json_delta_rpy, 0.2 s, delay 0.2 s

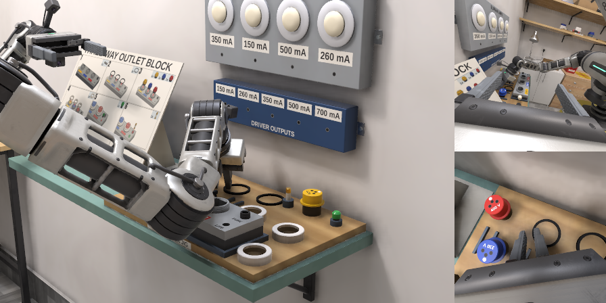R 564 -56 35, 43 36 -82, 64 -77 0, 16. L 386 207 293, 8 -99 -7, -100 -8 1, 110. Camera -225 -1053 506, 60 74 -30, 78 -63 0

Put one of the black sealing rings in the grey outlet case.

{"right": {"position": {"x": 2.4, "y": -1.3, "z": 19.8}, "rotation": {"roll": 0.0, "pitch": 0.0, "yaw": -0.3}}}
